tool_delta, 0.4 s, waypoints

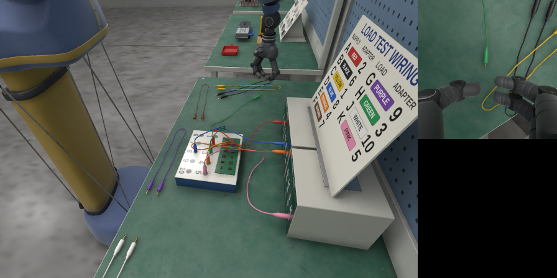R 247 521 1058, 0 100 0, -56 0 83, 20, tips 0 -22 158, 15 21 160, -15 20 160. Base. Camera 1416, -3 65 76, 100 5 0

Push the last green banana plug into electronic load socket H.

R552495569500493500501i500500499m500500500 B500500500
